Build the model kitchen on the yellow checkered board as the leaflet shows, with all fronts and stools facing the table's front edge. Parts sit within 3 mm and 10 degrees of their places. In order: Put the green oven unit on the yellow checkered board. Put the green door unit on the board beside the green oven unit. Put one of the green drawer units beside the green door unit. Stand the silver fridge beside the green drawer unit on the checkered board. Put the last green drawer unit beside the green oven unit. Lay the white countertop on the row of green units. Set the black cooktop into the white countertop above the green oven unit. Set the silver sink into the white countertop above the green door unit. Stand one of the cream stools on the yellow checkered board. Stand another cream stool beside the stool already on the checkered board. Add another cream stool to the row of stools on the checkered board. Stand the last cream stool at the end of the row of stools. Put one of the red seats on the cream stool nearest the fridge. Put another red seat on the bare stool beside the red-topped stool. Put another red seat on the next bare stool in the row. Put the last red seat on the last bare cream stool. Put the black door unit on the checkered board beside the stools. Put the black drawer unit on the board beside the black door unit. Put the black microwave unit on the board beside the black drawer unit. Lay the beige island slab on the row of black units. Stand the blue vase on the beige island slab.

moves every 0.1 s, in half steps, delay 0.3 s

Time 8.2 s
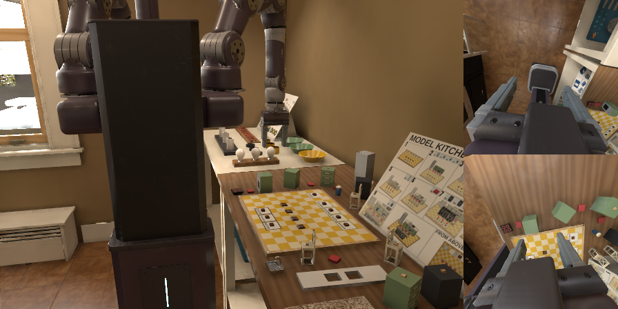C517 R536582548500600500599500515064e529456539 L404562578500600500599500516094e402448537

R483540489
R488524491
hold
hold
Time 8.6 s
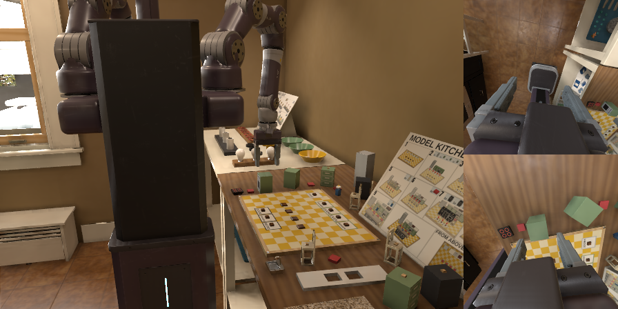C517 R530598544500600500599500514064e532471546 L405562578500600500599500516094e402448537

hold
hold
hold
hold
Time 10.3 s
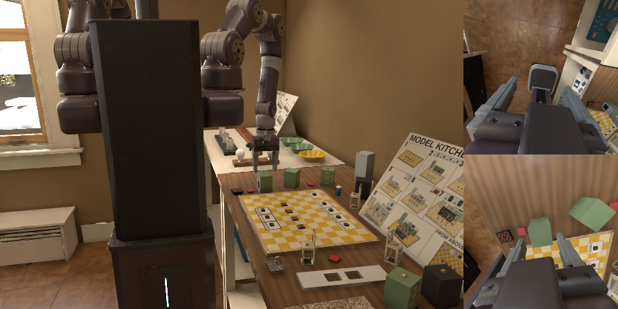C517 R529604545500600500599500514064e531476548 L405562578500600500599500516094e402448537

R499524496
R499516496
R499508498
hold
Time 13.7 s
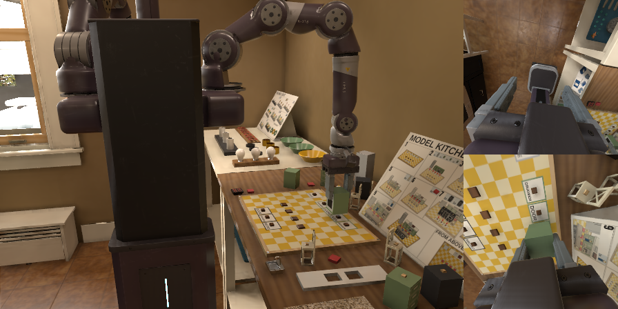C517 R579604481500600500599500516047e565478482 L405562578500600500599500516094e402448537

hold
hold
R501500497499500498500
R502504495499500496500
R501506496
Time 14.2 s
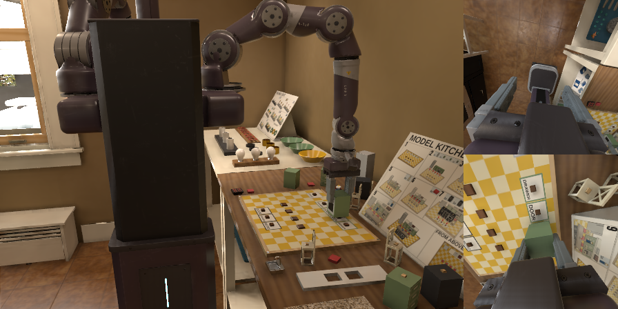C517 R579606480500600500599500517047e565480482 L405562578500600500599500516094e402448537

R499506498
R499506498
R497506499
R497506499
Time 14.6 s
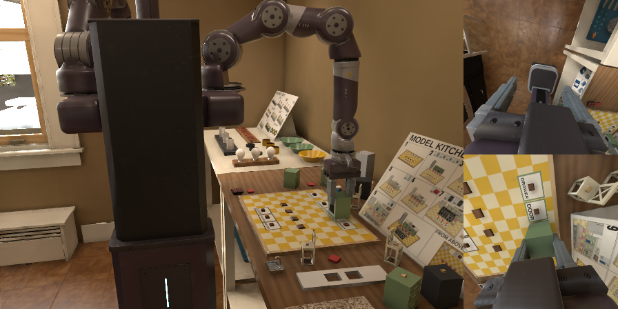C517 R580607480502600499599499517047e565481482 L405562578500600500599500516094e402448537

R499506498
hold
hold
R500500500500500500513
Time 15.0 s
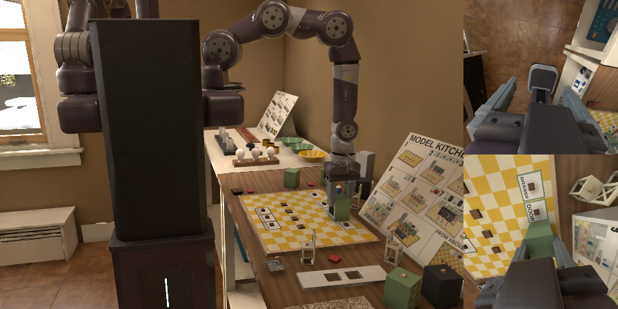C517 R580609480502600499599499517047e565483482 L405562578500600500599500516094e402448537

hold
hold
R497498499
hold
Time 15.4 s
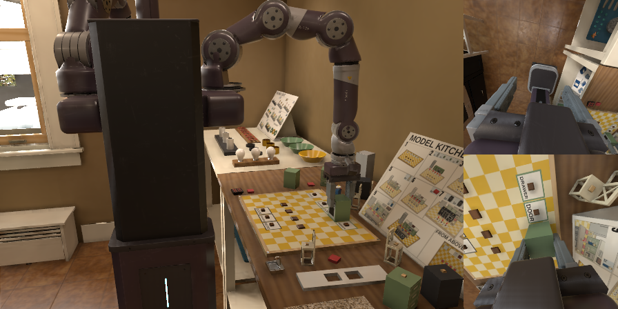C517 R580609480501600499599499517060e566483482 L405562578500600500599500516094e402448537

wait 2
R497484499500500500504
R498466501
R497446503499504498500
R494438508500510500500
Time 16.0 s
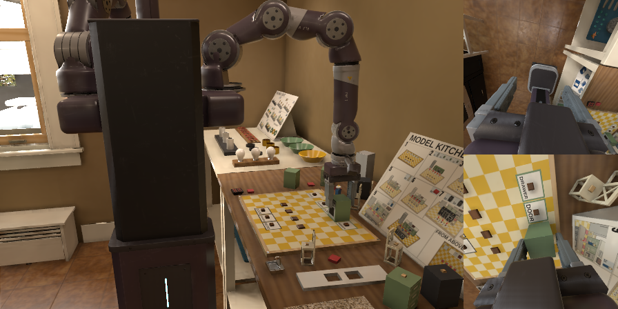C517 R580609480501600499599499517060e566483482 L405562578500600500599500516094e402448537

R489450523500522500500
R484472539501534502500
R479490554501548502500
R475498566501560502500
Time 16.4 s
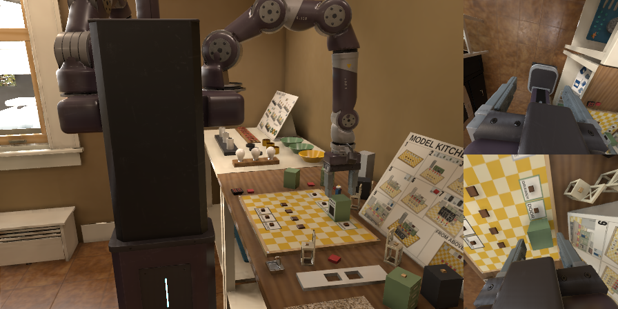C517 R579599480502600499599498513064e563474483 L405562578500600500599500516094e402448537

R472500571500566500500e481500562 Le501500502
R472498571500566500500e475502562 Le501500504
R470498572500566500500e475502562 Le501500504
R471500574500566500500e477502561 Le501498504
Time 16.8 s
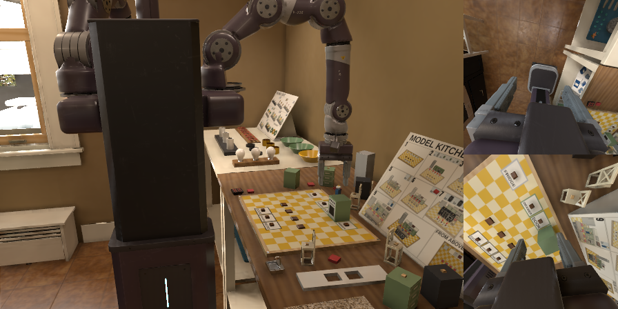C517 R576596492501600499598499480064e561470492 L405562578500600500599500516094e402448537

R471502574502566499500
R473504573502566499500
R472508571502566499500
R472510571502566499500
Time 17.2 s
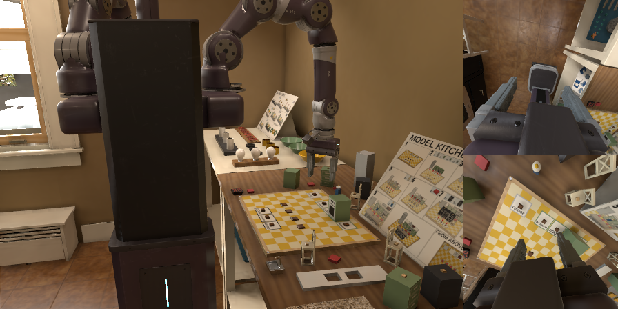C517 R571596507501600498577498436064e556471505 L404562578500600500599500516094e402448537

R472510571502566499500
R471512574502566499500
R473512573502566499500
R473510573502566499500
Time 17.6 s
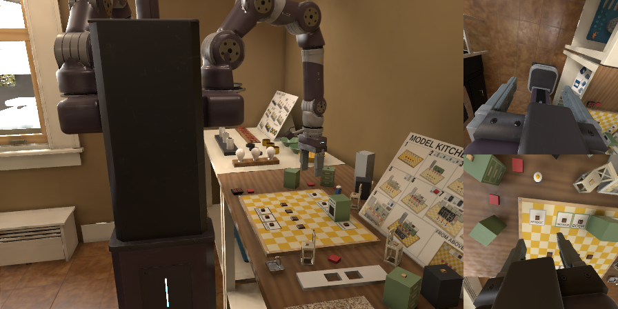C517 R566598523501600499539499408064e551472518 L405562578500600500599500516094e402448538

R474508571502564499500
R476506566502560499500
R479506556503552501500
R484504546503542501500
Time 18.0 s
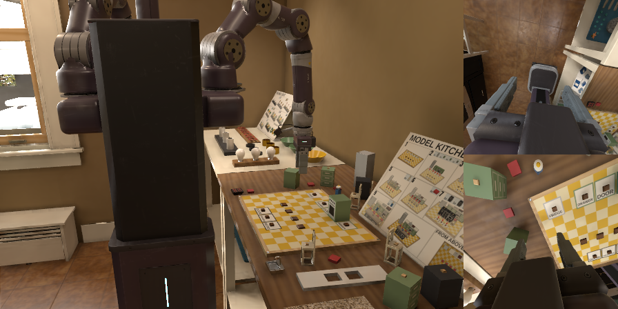C517 R561600539501600499491499400064e545476529 L405562578500600500599500516094e402448538

R487502530502528499500
R491498518502518499500
R494498506
R498498501
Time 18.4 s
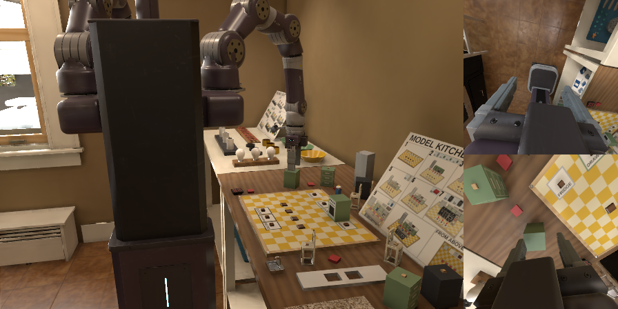C517 R557602552500600499454499411064e541478537 L405562578500600500599500516094e402448538

hold
hold
hold
R500502500
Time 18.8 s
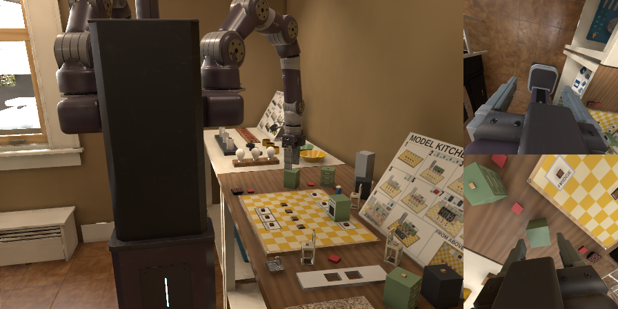C517 R556602554500600500447500415064e540479539 L405562578500600500599500516094e402448537

R503506503
R503510503502500499500
R503516501
R499524498
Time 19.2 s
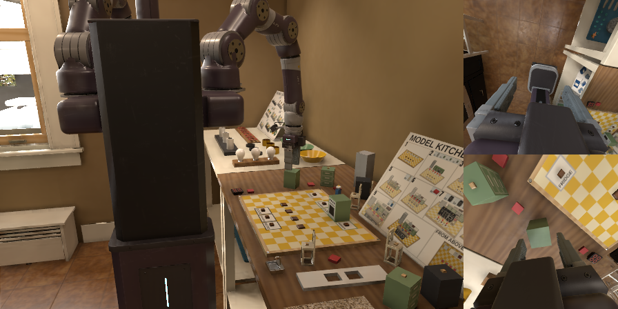C517 R556603555500600500447500415064e540479539 L405562578500600500599500516094e402448538

R499530498
R499528496
R499522496
R497514499
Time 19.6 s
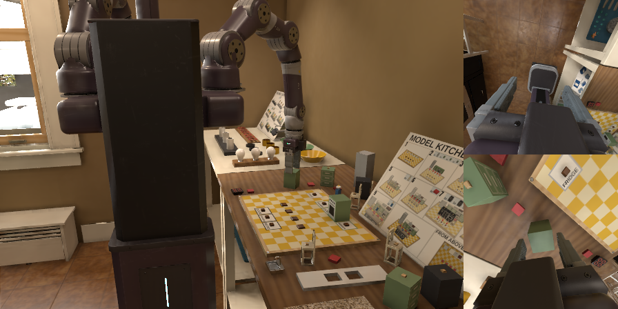C517 R557607555500600500447501415064e541483539 L405562578500600500599500516094e402448538

R497508499
hold
hold
R499498498500502500471
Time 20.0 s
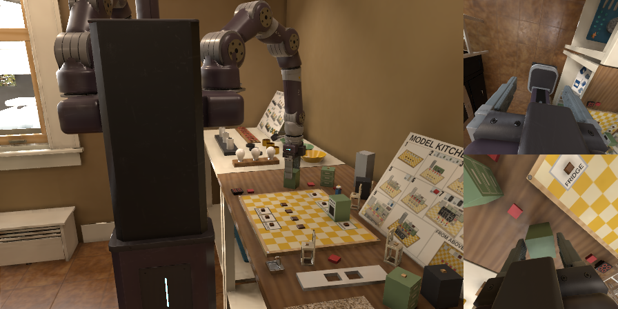C517 R557612555500600500447501415064e541488540 L405562578500600500599500516094e402448538

hold
hold
hold
hold
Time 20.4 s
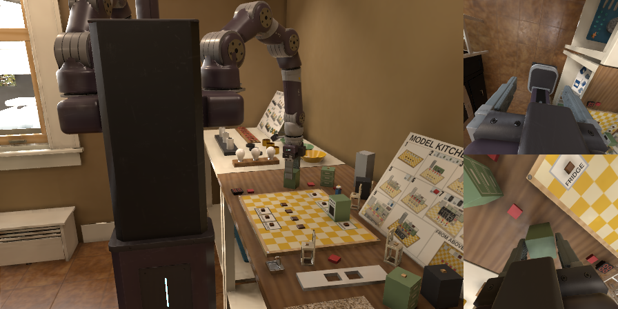C517 R557612555500600500447501415048e541488540 L405562578500600500599500516094e402448538

hold
R501484491500492500500
R505468483500484500500
R509450471502472499500
R511444458500458500500
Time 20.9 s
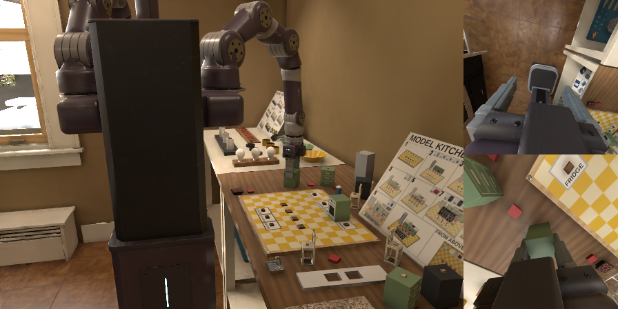C517 R557612555500600500447501415047e541488540 L405562578500600500599500516094e402448538

R516458448500446500500
R517480441498438501500
R520494438497434499500
R520496438499432498500
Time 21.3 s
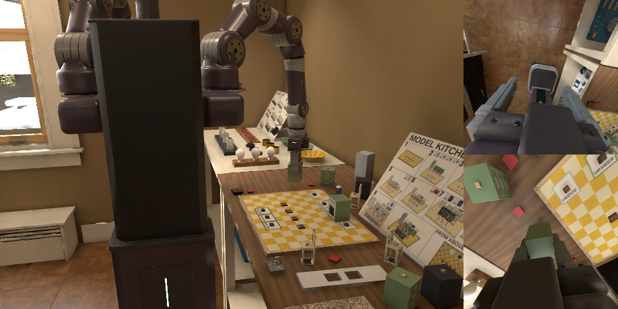C517 R559602549501600501470502405047e542479535 L405562578500600500599500516094e402448538

R520496438500434500500
R520498436498434501500
R520498436498434501500
R520498436499432498500
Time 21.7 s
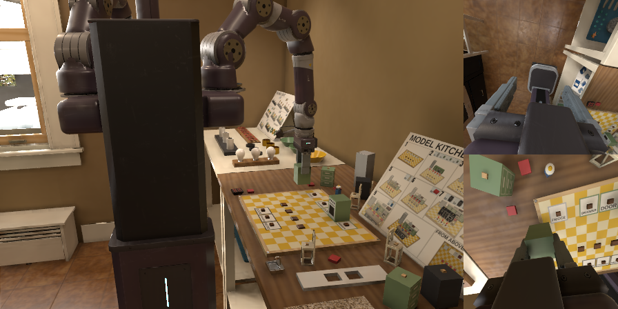C517 R563601536501600501517501402047e547476527 L405562578500600500599500516094e402448538

R520498438499434498500
R520498438500434500500
R520498438500434500500
R520498436500434500500
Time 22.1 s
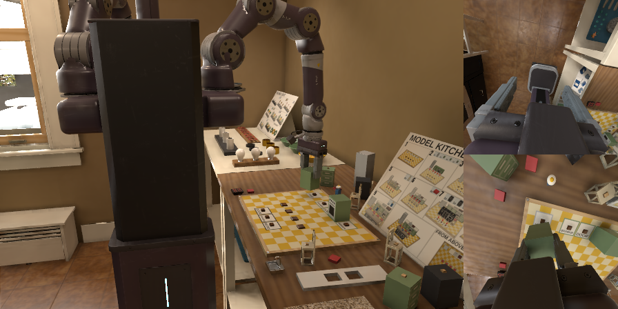C517 R568601523501600501562500421047e552476517 L405562578500600500599500516094e402448538

R520498436497432499500
R520498438497434499500
R519498440500438500500e507504453 Le501500502
R519500445500442500500
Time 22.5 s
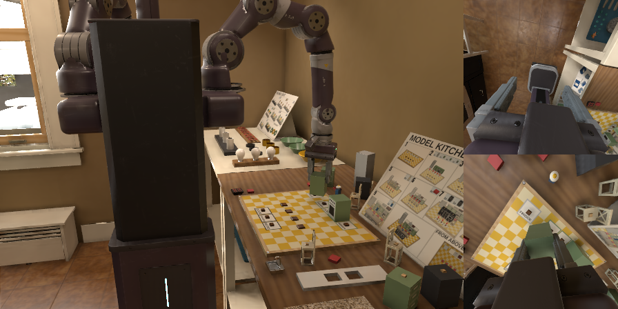C517 R572601510500600501591500459047e555476507 L405562578500600500599500516094e402448538

R514508455499452498500
R511518466499464498500
R505520479500478500500
R504516488500490500500
